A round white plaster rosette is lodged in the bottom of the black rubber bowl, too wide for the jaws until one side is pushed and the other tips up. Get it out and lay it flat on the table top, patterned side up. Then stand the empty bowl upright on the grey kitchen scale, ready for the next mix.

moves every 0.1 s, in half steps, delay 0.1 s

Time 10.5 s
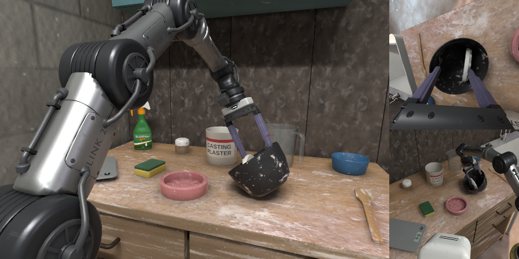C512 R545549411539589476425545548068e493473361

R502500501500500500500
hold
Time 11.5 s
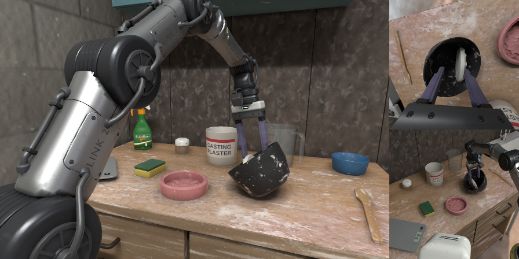C512 R544552412516598490417519552048e499472357

R500500500500500500460
R500500500500500500460
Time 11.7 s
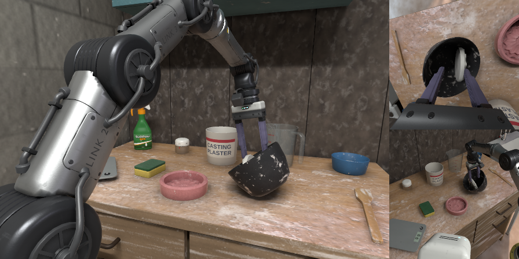C512 R544552412516598490417519552048e499472357

R500500500500500500460
R500500500498500499467
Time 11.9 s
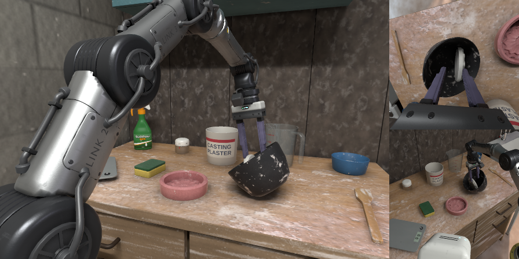C512 R543552412516598490417519552033e499472357

hold
R501502498
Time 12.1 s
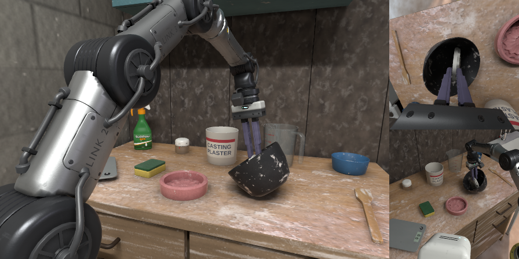C512 R544552412516598490417519552009e499472357

R501502498
hold
hold
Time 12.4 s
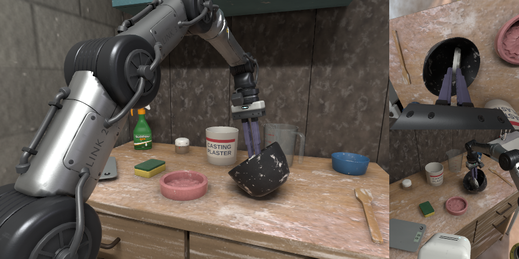C512 R544552412516598490417519552008e499472357

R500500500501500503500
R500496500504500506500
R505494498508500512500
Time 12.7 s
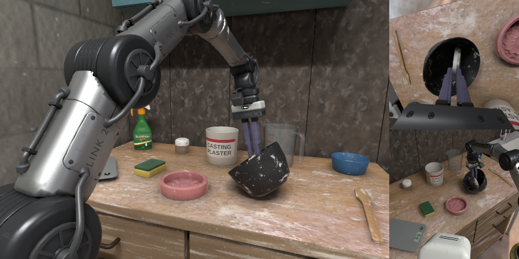C512 R544552412516598490417518552008e499472357

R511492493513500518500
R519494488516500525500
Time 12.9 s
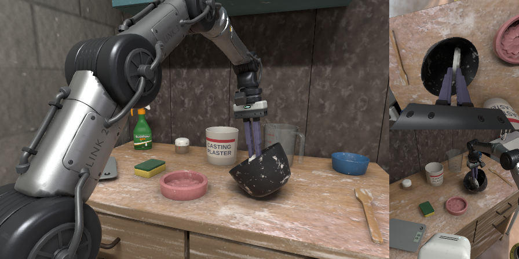C512 R544551412511599493416513553008e500471356

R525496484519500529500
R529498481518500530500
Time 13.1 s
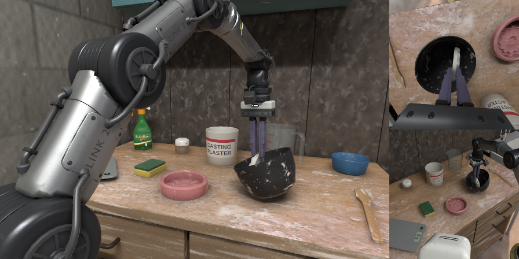C512 R546551411502600499415502553009e504471353

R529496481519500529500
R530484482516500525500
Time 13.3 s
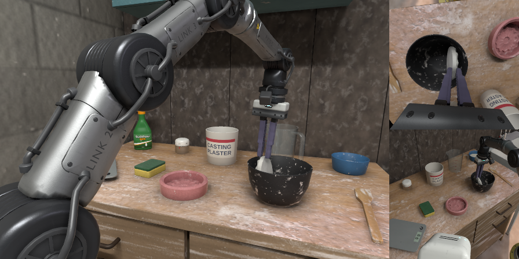C512 R549550408490599506416489553010e509472350

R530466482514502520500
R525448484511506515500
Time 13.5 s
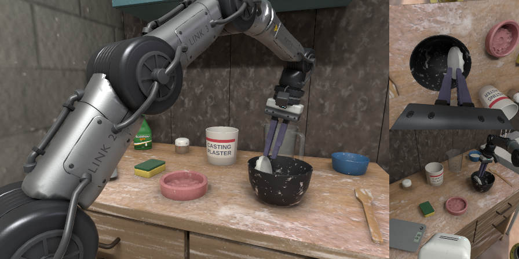C512 R553549406480597512418477552010e515474348

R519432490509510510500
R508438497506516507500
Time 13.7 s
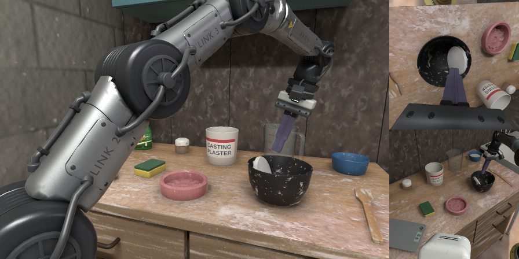C512 R556543405475595517421469552000e518474345

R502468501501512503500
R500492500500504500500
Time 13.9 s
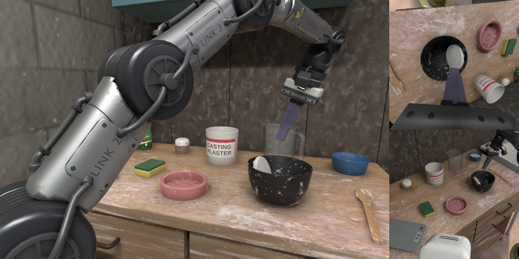C512 R557536404473594521425466556000e518473343

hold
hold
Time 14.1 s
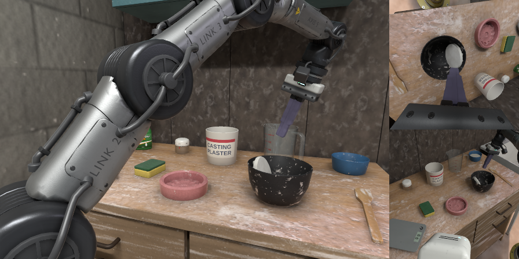C512 R557535404474594522426466557000e518472343

hold
R497502501497500497500
R494506504494500493510
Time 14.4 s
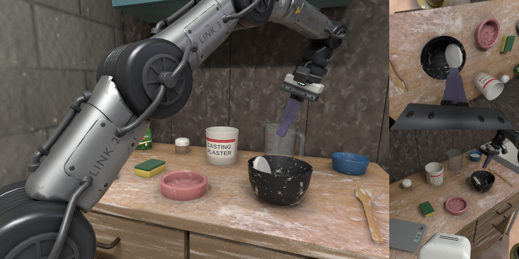C512 R557535404474594522426466557000e518472343

R489512507490498488507
R486516510486496480509
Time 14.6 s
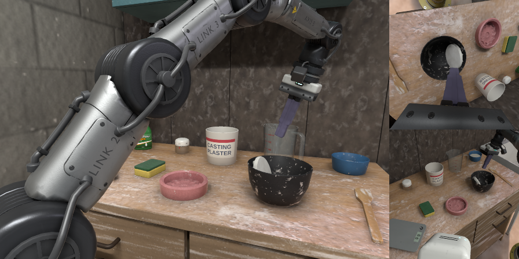C512 R556535404476595520425469558000e517472344

R481518512483496477500
R478522513481498476504
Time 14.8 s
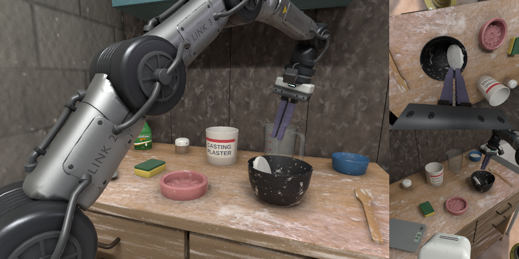C512 R554537406483597515422478558008e513471345

R480522514480498473500
R480522514480496473504
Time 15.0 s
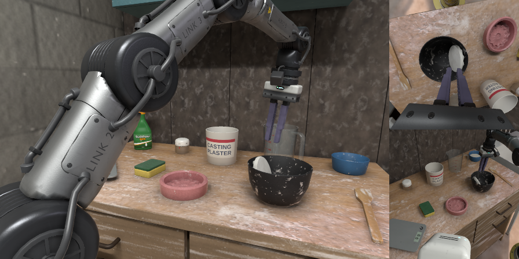C512 R552539407492599507420489559012e509470348

R478520513479496475500
R480518514479496475503
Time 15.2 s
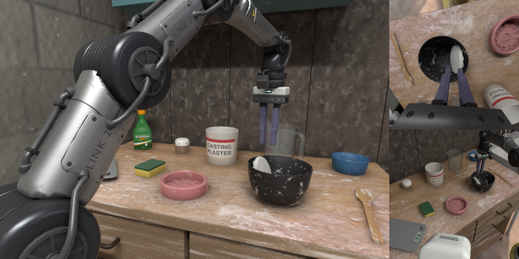C512 R550542408502600500418502558016e505469351

R482518513483498477500
R483516511486498480500
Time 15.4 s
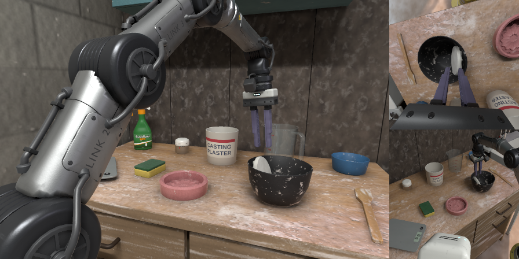C512 R547544410512599492418515556019e501470354

R489510507489498485500
R494506504493498491500
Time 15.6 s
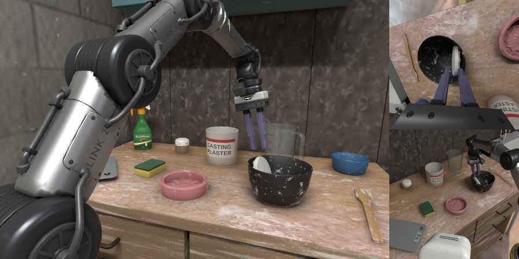C512 R545546411520597487420524554019e498471357

hold
hold
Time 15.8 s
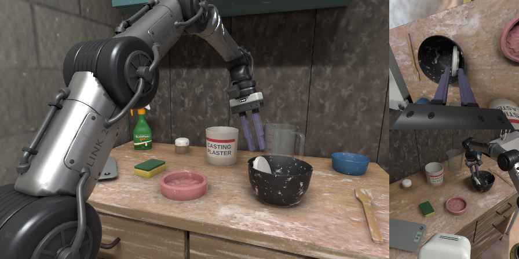C512 R545546412524596484420529553019e497472358

hold
R501514496497498497500
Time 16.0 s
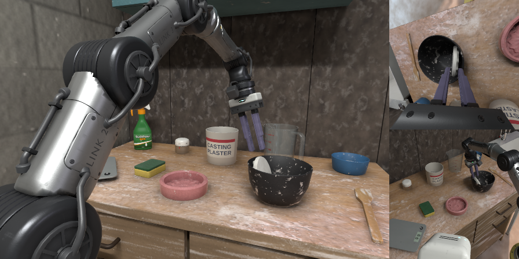C512 R545546412525596484420529553019e497472358

R502524494496496494497
R501524496
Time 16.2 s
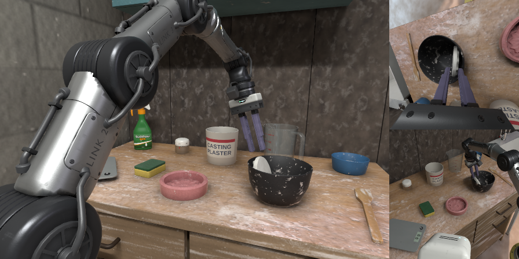C512 R545548411526595483420531552019e496472358

R503520497
R505518498
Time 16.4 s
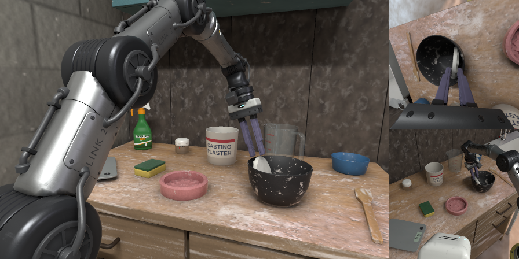C512 R545550411527595483420532551016e496472359

R505514498
hold
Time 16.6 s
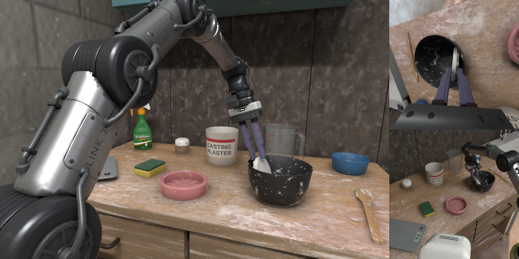C512 R546552411527595483420532551016e497473359

R501506498498500499500
R501506498498500499484
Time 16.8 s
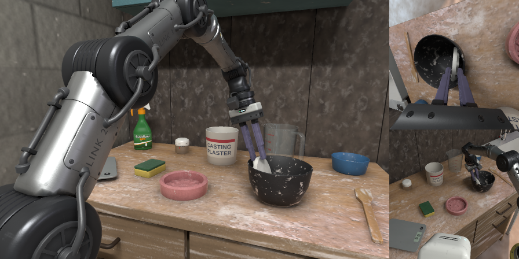C512 R546553411527595483420532551016e497473359

hold
hold
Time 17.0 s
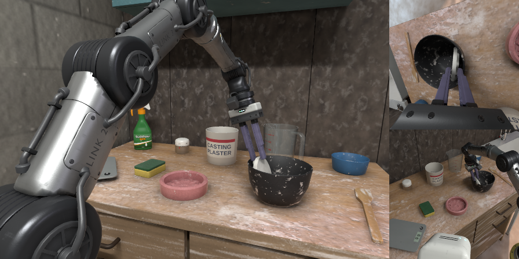C512 R546553411528595483420533551011e497473359

hold
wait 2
R503496499501500503500
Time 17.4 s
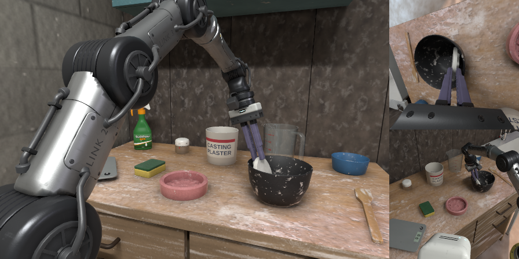C512 R546553411528594482420533551008e497473359

R503486497503500503500
R508468495507500509500
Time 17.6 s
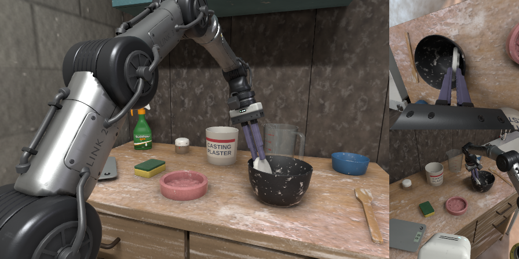C512 R546552410527595483420532551008e497473359

R514452492511500517500
R516440491516504521500
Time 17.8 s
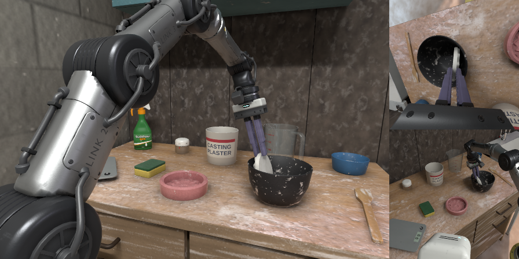C512 R547548410522596486419526552008e498472357

R517436489518508522500
R519434490520518516500
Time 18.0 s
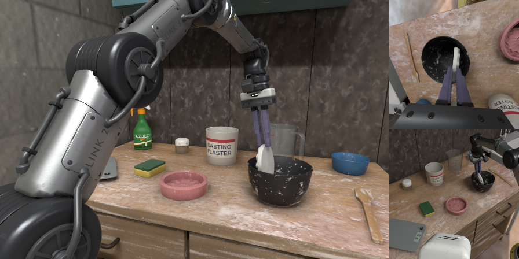C512 R549541409514599492418516555008e500470354

R521438491520526510500
R518440492519530507500
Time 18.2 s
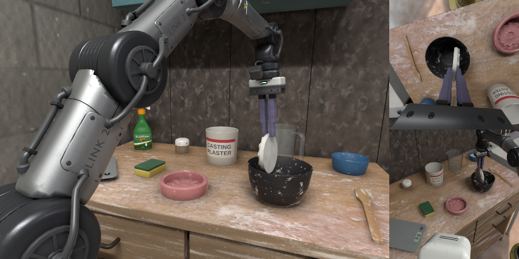C512 R551534407508600499422507562008e503468351

R514444497518532504500
R497462514518532504500
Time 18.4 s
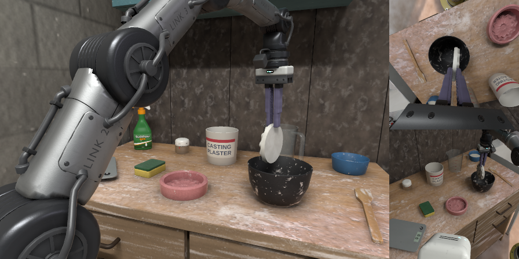C512 R553528407505600505430500571008e504466347

R479480533517530506500
R470492544517530506500
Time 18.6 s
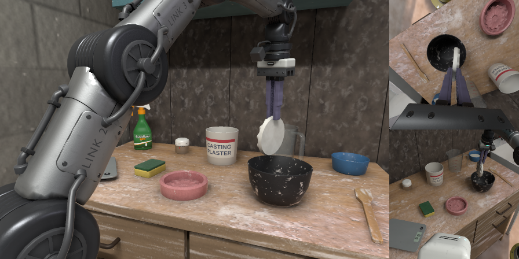C512 R552524409504599511439494579008e504464345

R466496549519530505500
R464498550519530505500
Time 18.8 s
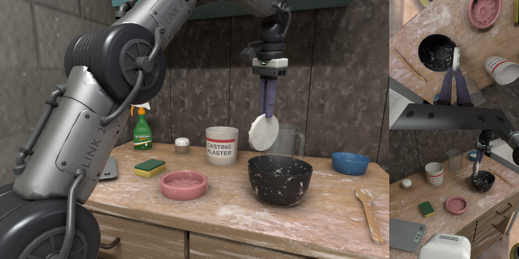C512 R549524414504598517449487585008e502464346

R464496550519532507500
R465496549519532507500
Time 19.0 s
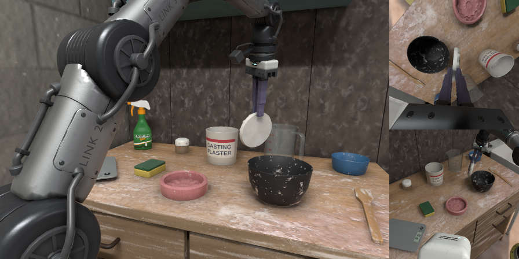C512 R544523420504597524460479589008e500463345

R466494549519530507500
R466496549517530506500
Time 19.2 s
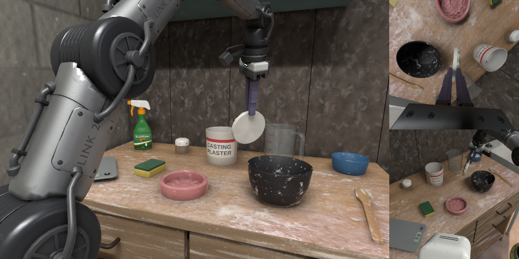C512 R540523425505595531472472592008e498462345

R467500547518530504500
R473518539519530505500
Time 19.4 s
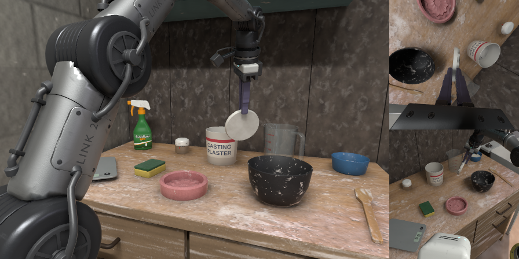C512 R537523431506593536484465592008e495461346

R480542531519532507500
R486562525519532507500
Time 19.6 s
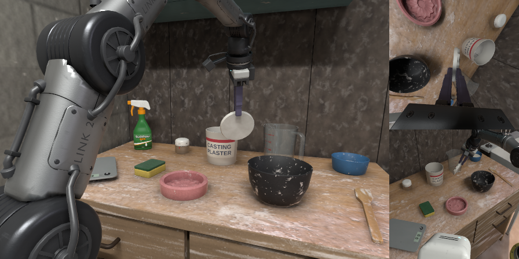C512 R534526435509590542496458591008e493460346

R490574520519530507500
R492580516519530505500
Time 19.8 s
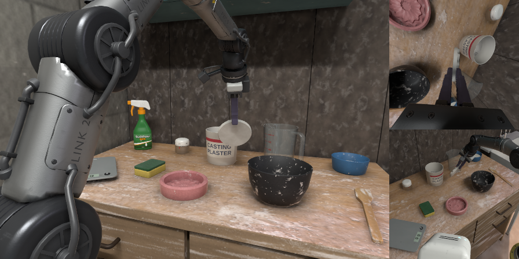C512 R532533438512587547508452587008e491461346

R492578514518530504500
R494564511511522504500
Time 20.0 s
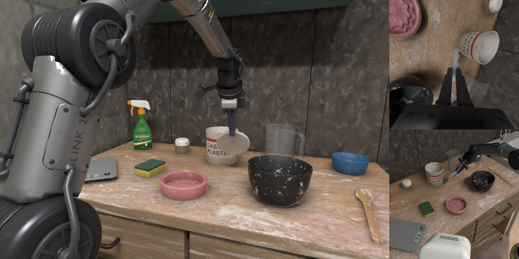C512 R531543439516584551519446582008e491462346

R495550507507512503500
R499540504
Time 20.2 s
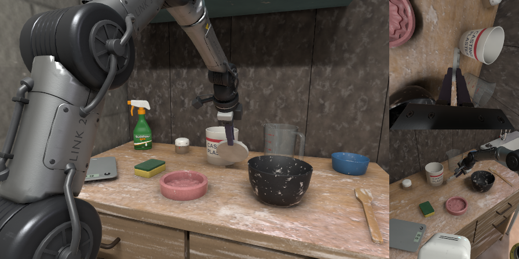C512 R531549440518583553526444578008e490464348

R501532503
R500522500500500500500
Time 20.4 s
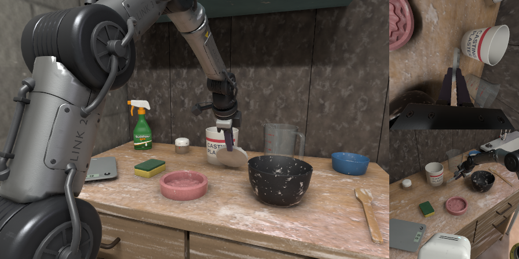C512 R531554441519582554527443577008e491465350

R501514498500502500512
R500508500
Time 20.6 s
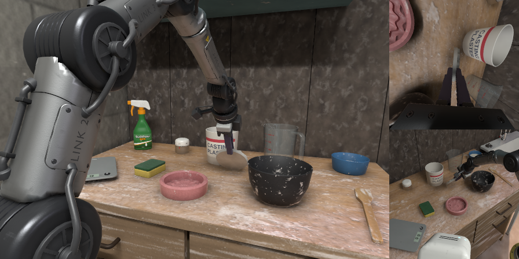C512 R531556441519582554527443577008e491466351

R500504500
hold
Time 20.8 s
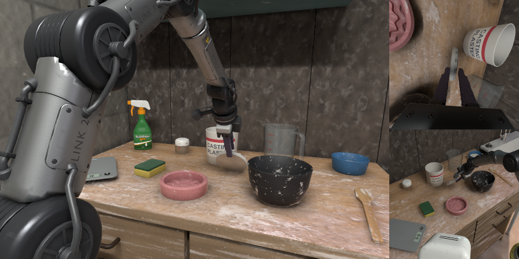C512 R531556441519582554528443577020e491467351

R501504498500500500523
R498520495
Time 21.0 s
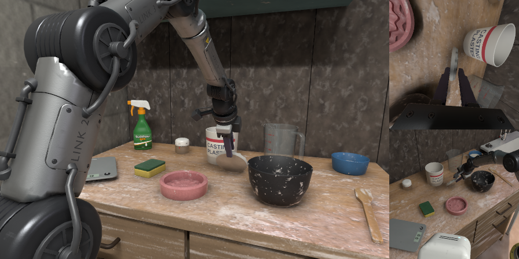C512 R531556441519582554528443577027e491467351

R497538490500500500516
R494550487
